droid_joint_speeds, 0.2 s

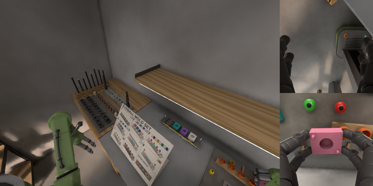R joints 65 2 62 46 126 141 6, 286 -624 77, 1 0 -100, 58 82 1, 53, tips 18 -35 146, 18 35 146, -18 34 146, -18 -35 146. L joints 32 -39 95 62 74 -164 132, 369 378 138, 0 0 -100, 0 -100 0, 126, tips 18 74 147, 18 -74 147, -18 -74 147, -18 74 147. Torso joints 735. Base. Camera 119 4 747, 80 6 -59, 7 -100 0

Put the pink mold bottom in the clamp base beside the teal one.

[-0.41, -0.62, 0.42, 0.31, -0.13, 0.19, -0.28, 0.70, 0.000, 0.000, 0.000, 0.000, 0.000, 0.000, 0.000, 0.000, 0.000, 0.000, 0.000, 0.000, -0.01, -0.02, 0.01, 0.01, 0.00, 0.00, 0.01, 0.00, 0.000, 0.000, 0.000, 0.000, 0.000, 0.000, 0.000, 0.000, 0.000, 0.000, 0.000, 0.000, 0.000, 0.000, 0.000, 0.00]
